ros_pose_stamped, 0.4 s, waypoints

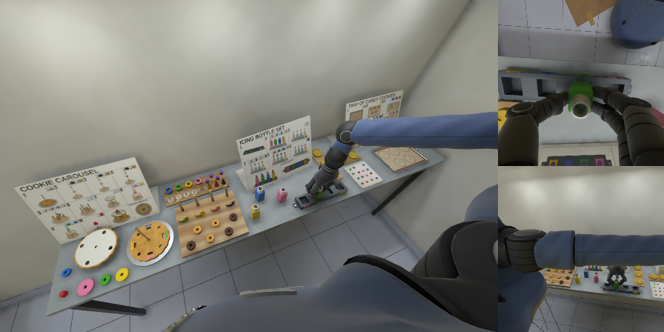R 545 -482 70, 1 0 -100, -11 99 0, 32, tips 0 -28 175, 15 26 177, -15 26 177. Base. Head -15 50. Camera 135 -19 885, 62 -17 -77, -26 -97 0
pose: {position: {x: 0.5447, y: -0.4818, z: 0.0700}, orientation: {x: -0.057, y: 0.998, z: 0.002, w: 0.003}}
gripper: {position: 0.0315}
thumb: {thumb_x: 0.0000, thumb_y: -0.0283, thumb_z: 0.1754}
index: {index_x: 0.0152, index_y: 0.0258, index_z: 0.1769}
middle: {middle_x: -0.0152, middle_y: 0.0256, middle_z: 0.1770}
base: {forward: 0.0000, left: 0.0000, turn_left: 0.000}
head: {pan: -0.260, tilt: 0.874}

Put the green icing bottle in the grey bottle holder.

pose: {position: {x: 0.5455, y: -0.4813, z: 0.0721}, orientation: {x: -0.061, y: 0.998, z: 0.002, w: 0.002}}
gripper: {position: 0.0168}
thumb: {thumb_x: 0.0000, thumb_y: -0.0050, thumb_z: 0.1671}
index: {index_x: 0.0152, index_y: 0.0087, index_z: 0.1718}
middle: {middle_x: -0.0152, middle_y: 0.0087, middle_z: 0.1720}
base: {forward: 0.0000, left: 0.0001, turn_left: 0.001}
head: {pan: -0.257, tilt: 0.874}
